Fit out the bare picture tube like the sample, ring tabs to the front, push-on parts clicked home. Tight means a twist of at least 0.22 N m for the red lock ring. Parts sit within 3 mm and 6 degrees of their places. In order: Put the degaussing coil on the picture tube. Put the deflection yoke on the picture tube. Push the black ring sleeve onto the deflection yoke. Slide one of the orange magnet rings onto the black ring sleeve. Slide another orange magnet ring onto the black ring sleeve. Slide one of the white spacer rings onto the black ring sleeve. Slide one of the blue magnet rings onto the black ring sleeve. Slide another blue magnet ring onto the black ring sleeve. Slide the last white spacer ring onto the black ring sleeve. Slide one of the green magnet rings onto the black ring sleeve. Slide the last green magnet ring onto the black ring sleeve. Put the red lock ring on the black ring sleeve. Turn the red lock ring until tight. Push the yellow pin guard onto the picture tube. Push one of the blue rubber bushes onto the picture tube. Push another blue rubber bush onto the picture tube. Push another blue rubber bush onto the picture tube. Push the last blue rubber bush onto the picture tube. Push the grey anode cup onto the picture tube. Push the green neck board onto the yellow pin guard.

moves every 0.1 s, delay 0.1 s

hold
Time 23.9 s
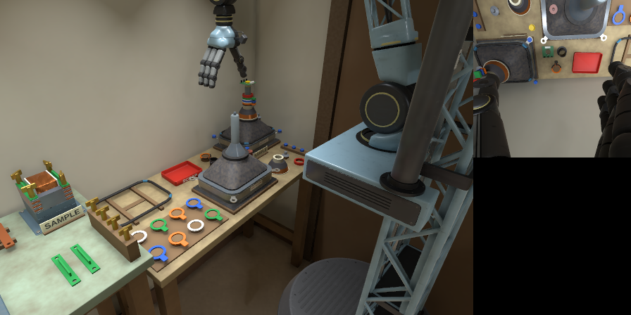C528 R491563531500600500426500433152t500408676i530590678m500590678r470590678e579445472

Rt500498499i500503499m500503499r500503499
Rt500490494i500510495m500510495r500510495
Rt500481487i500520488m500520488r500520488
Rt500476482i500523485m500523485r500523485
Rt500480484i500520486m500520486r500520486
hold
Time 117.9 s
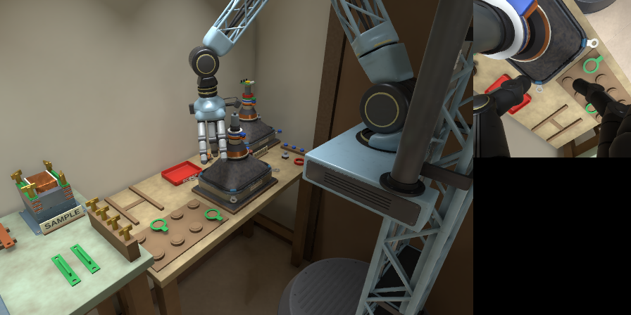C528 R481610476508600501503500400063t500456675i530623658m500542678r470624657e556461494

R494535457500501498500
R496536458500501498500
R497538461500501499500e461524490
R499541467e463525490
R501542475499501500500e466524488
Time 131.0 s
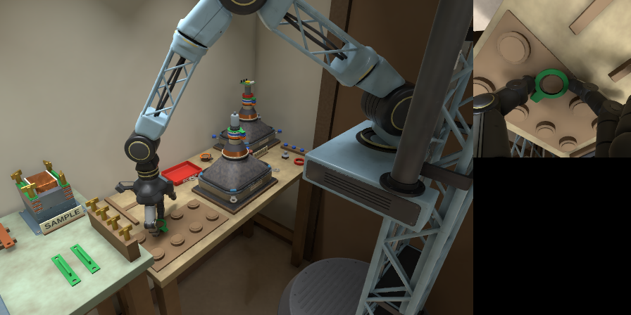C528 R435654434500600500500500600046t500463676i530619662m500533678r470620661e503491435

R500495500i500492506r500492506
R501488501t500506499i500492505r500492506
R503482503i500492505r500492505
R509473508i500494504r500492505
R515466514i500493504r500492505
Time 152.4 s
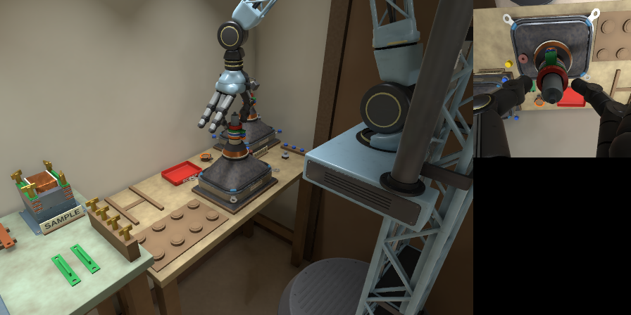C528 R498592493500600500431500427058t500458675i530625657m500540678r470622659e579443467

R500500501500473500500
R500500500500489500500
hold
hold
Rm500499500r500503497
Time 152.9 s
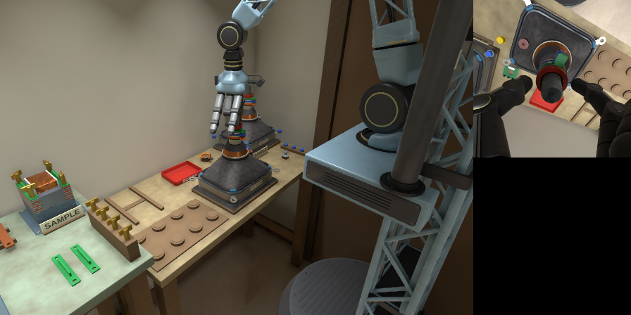C528 R498592493500600500467500406058t500458675i530625657m500540678r470622659e579444470

Rt500504501m500495500
Rt500507501m500492500
Rt500510501m500489500r500503497
Rt500505500m500494500
Rt500506500m500499500
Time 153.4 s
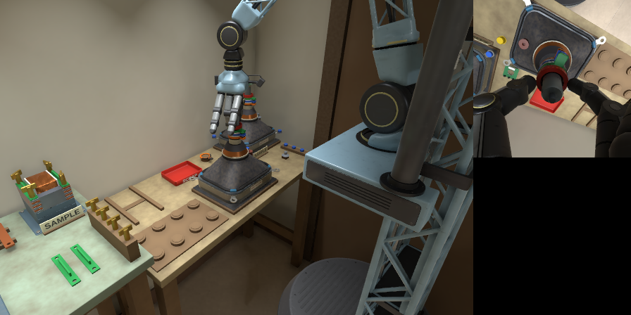C528 R498592493500600500466500406045t500465676i530625657m500533679r470621660e579444470

Rt500503499m500495499
Rt500506498i500497503m500490497r500501499
R500500500500501500500t500508498i500493506m500485496r500496503
R500500500500515500500t500508498i500493506r500493505
R501500500501533500500t500508498i500492506r500493505
R500500500501542500500i500492506r500496503
R500500500500543500500i500492506r500499501
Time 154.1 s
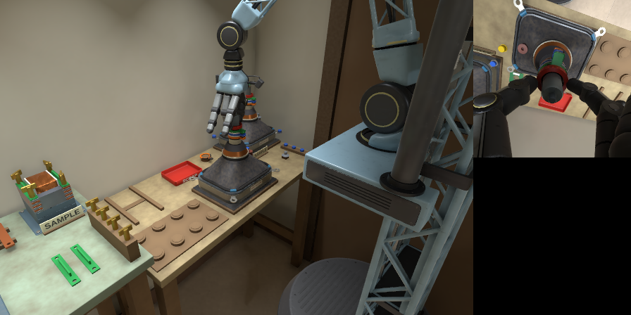C528 R498592493500600500438500421043t500466676i530616664m500532678r470609670e578443467

R500500500500542500500i500492505
R500500500500542500500i500492505
R500500500500542500500i500493504
R500500500500542500500t500509498i500493504r500499500
R500500500500543500500
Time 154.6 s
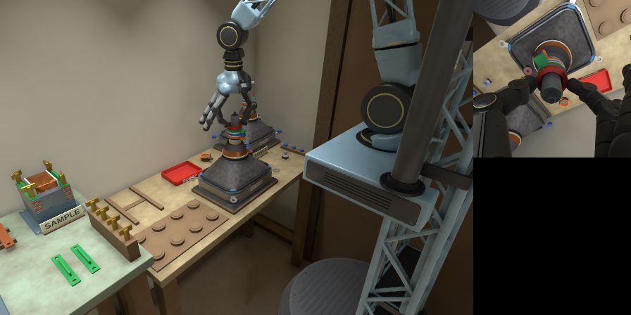C528 R498592493500600500402500482043t500466676i530606671m500531678r470609670e577443465

R500500500500543500500i500494503
R500499500501542500500r500495503
R499499499501542500500i500496502r500493504
R499500499500542500500
R499500500500542500500
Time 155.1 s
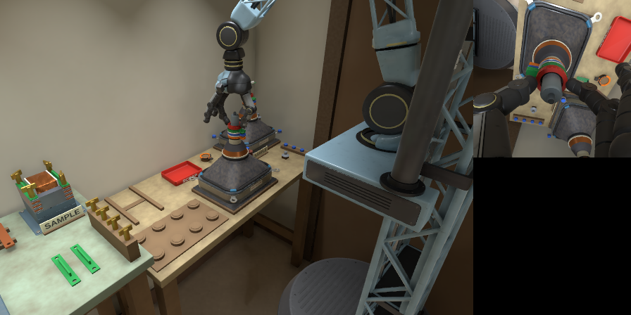C528 R498592493500600500424500565042t500466676i530598675m500531678r470602673e575443461

R499499500500542500500i500498501r500497501
R499499500501542500500
R499500500501542500500
R499500500500542501500i500499500r500497501
R498499500500542501500r500496502
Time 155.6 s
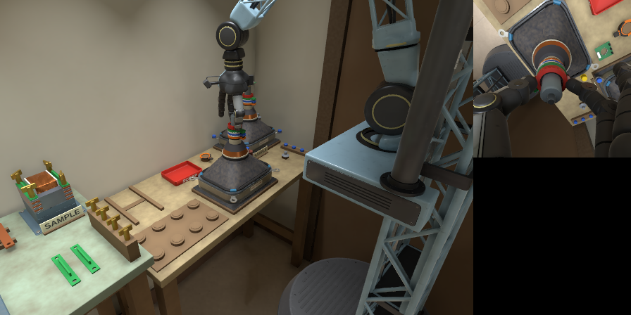C528 R499592493501600500493500600042t500466676i530596676m500531678r470598675e574443459

R498499500501542500500
R498500500501542500500
R498500501500542500500
R499499501500542500500
R498500501501542500500
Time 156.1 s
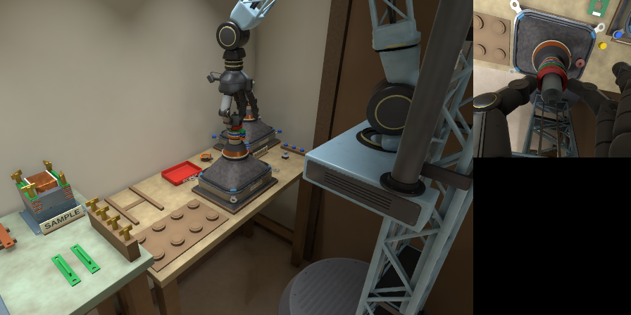C528 R499592493500600499567500574042t500466676i530595676m500532678r470595677e573443456

R499500501501542500500
R499500501500543500500
R499499501500543500500
R499499501501542500500
R499500501501538500500
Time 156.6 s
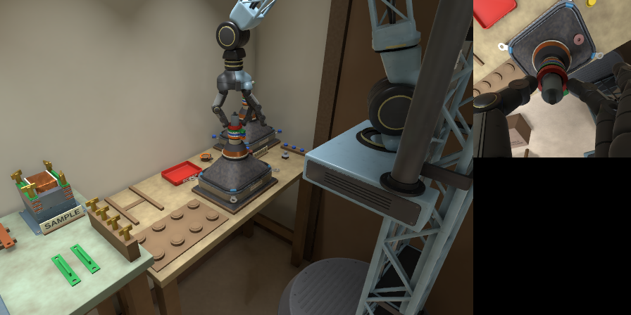C528 R498592492500600499599500511042t500466676i530595676m500532678r470594677e572443454

R499500502500523500500
hold
hold
R500499501t500507498i500499500m500487496
Rt500503499m500494498
Rt500499500i500501500m500500501
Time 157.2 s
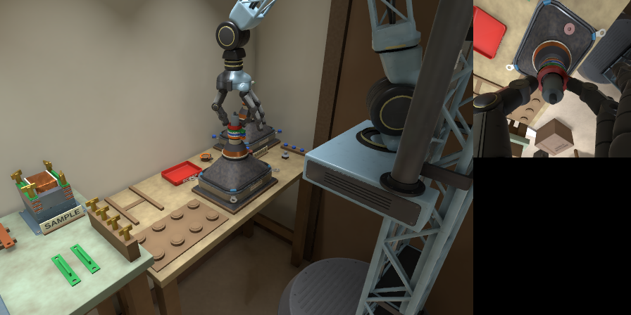C528 R498592492500600499597500475043t500467676i530594676m500533678r470594677e572443453

R500499501i500501500m500501500
Rt500499500
Rt500499500m500500499
R500500500500497500500t500498500m500501500
R500499500500482500500t500494500i500503498m500505500r500504498
R500499500500466500500t500493500i500516491m500506500r500517491
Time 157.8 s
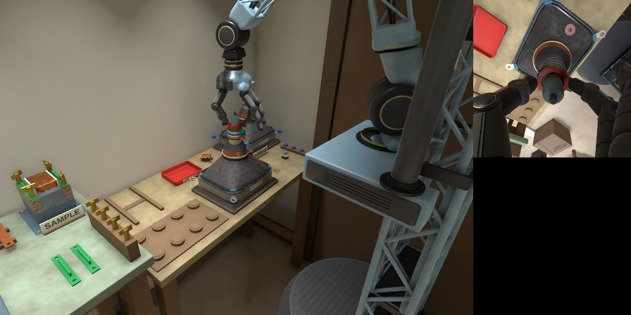C528 R498592493500600500598500480047t500465676i530595676m500535679r470594677e572443453

R500499501500458500500i500517491m500504500r500521488
R500500500500457500500i500516490r500520487
R500500500500458500500i500515489r500512491
R501500500500458500500i500512490r500510492
R500500500500457500500r500507494
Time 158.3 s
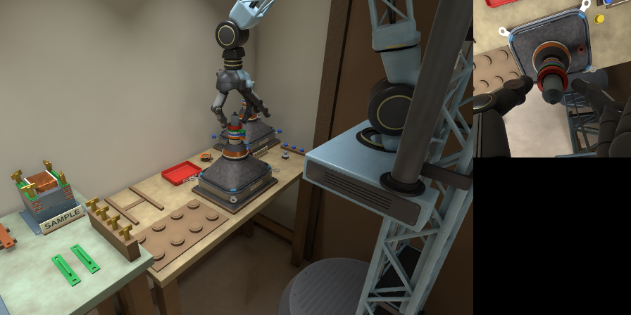C528 R498591493500600500584500555057t500459676i530618663m500540679r470618662e573443455

R500500500499457500500i500505496
R500500500499458500500
R500500500500458500500r500503497
R500500500500458501500
R501500500500458500500
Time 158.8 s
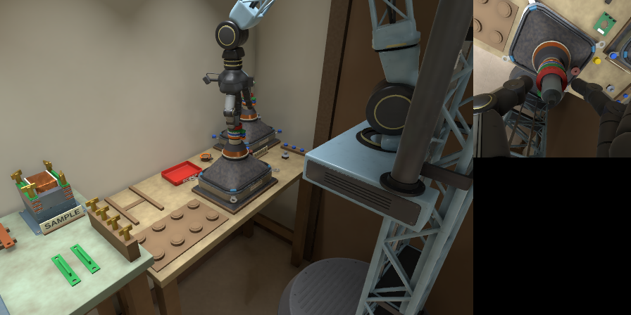C528 R498591493500600500518500598058t500459676i530625657m500540679r470622660e574443457

R501500501500458500500
R500500500499458500500
R500499500499458500500
R500499500500458500500
R500500500500457500500
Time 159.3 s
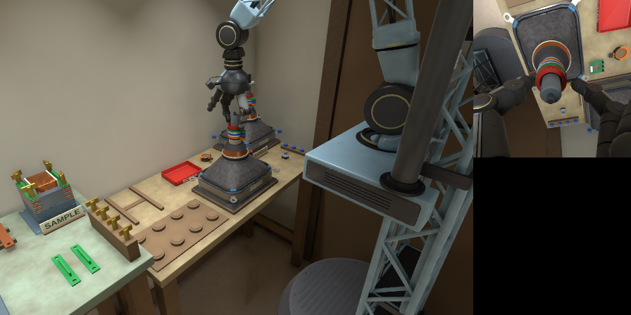C528 R498591493500600500435500576058t500459676i530625657m500540679r470622659e576443460

R500500500500457500500
R500500501499458500500
R501500500499458500500
R500500500500458500500
R500500500500458500500
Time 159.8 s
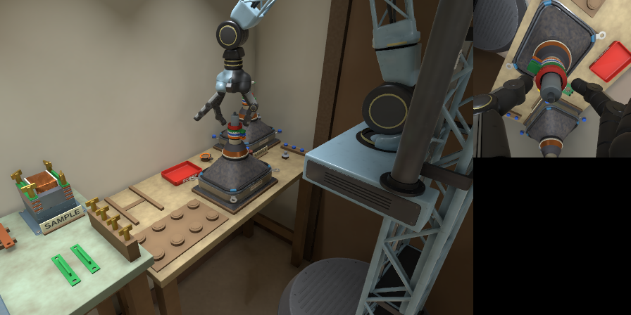C528 R498591493500600500401500514058t500459676i530625657m500540679r470622659e576443462

R500500500500458500500
R500500501500458500500
R501501500499458500500e504501510
R501501500499458500500
R500501501500457500500
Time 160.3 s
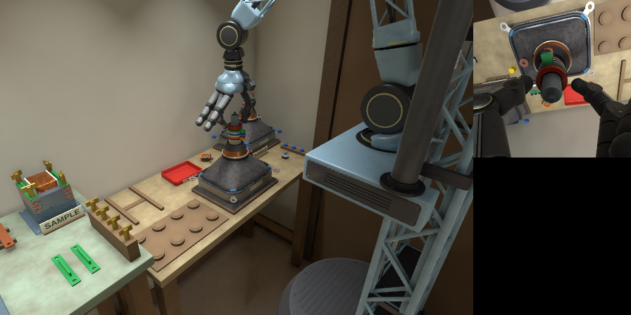C528 R498592493500600500427500432058t500459676i530625657m500540679r470622659e578443467

R500500500500457500500
R500500500500466500500
R500500500500483500500
hold
R500500500
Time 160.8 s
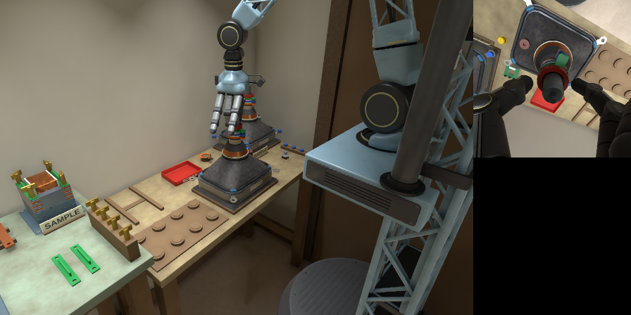C528 R498592493500600500467500406058t500459676i530625657m500540679r470622659e579444469

hold
hold
Rt500502500m500498500r500502498
Rt500505500m500494499
Rt500508500m500491499
Rt500505500m500494500r500503497
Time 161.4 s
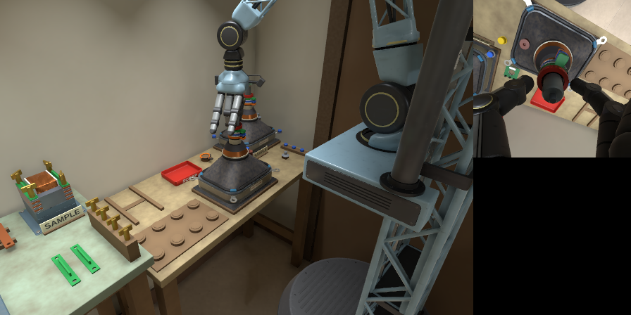C528 R498592493500600500466500406052t500461676i530625657m500537678r470621660e579444469

Rt500505500m500499500
Rt500505500m500501500
Rt500503499i500499501m500495499r500503497
Rt500505499i500496503m500489498r500500499
R500500500500502500500t500506498i500492507m500486497r500496503
R500500500500517500500i500492507r500493505
R500500500500534500500t500508498i500492506m500487497r500494504
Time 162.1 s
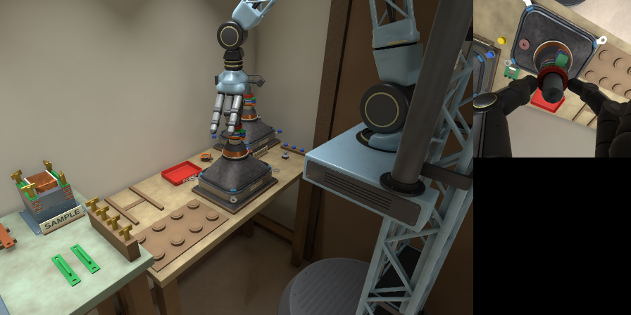C528 R498592493500600500462500407043t500467676i530620661m500533678r470615665e579443468

R500500500500542500500i500492506r500497502
R500500500500543500500i500492506r500499500
R500500500500542500500i500492505
R500500500500542500500
R500500500501542500500t500506499i500498501m500491498r500505497
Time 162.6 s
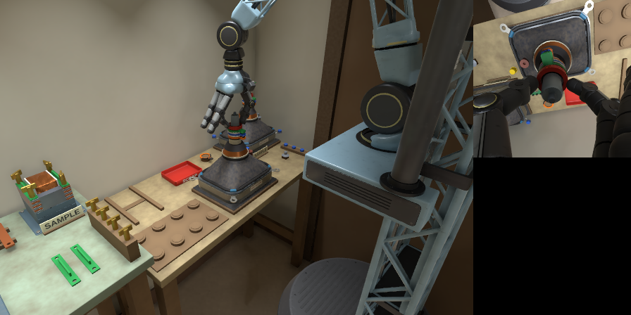C528 R498592493500600500411500453042t500467676i530609669m500532678r470604673e578443466

R500500500501542500500t500505499i500499500m500492498r500508494
R500500500500542500500r500510493
R500500500500543500500i500500499r500508494
R500500500500542500500
R499500500500542500500i500502499m500493498r500508494
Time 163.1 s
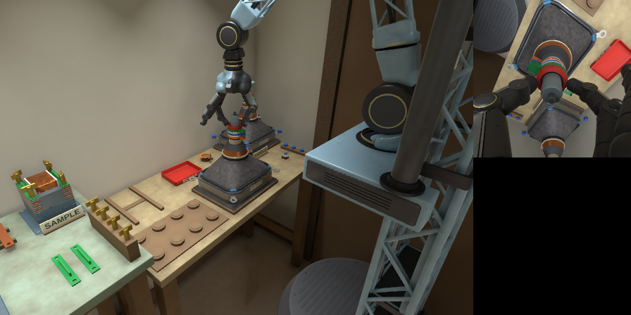C528 R498592493500600500405500531042t500466676i530605671m500532678r470607671e576443462

R499500500501542500500
R499500500501542500500
R499500500500542501500i500501500
R499500500500542501500
R499500500501542500500m500494499
